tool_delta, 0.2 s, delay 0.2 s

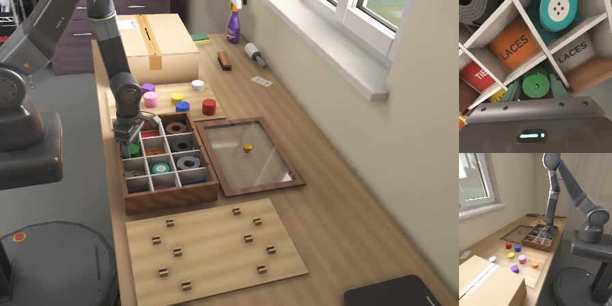R -244 811 1001, 0 100 0, -22 0 -98, 57. Base. Camera 853, 5 62 78, 100 -8 0

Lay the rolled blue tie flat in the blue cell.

R501498453500500500500 B500500500
